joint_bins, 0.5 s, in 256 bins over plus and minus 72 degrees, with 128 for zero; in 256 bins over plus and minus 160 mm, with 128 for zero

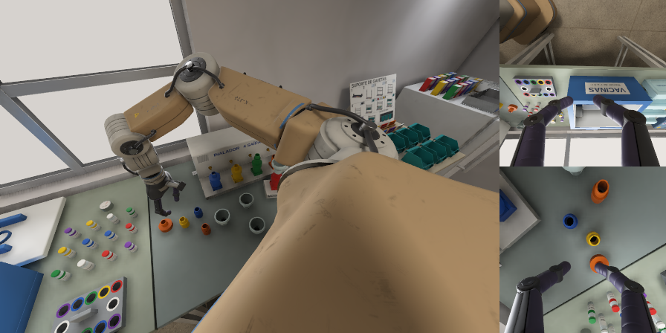R joints 99 17 -122 78 -62 14 47, 448 -215 94, -1 0 -100, -28 96 0, 37, tips 0 -27 146, 0 26 147. L joints 103 74 -93 115 -72 2 11, 411 381 222, 36 -22 -91, 52 85 0, 30, tips 0 24 146, 0 -23 146. Torso joints 560. Base. Head -61 45. Camera 57 -69 611, 33 -62 -71, -88 -48 0

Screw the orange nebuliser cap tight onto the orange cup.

120 108 121 104 135 136 102 74 128 128 128 128 128 128 128 128 128 128 128 128 128 61 128 128 128 128 128 128 128 128 128 128 128 128
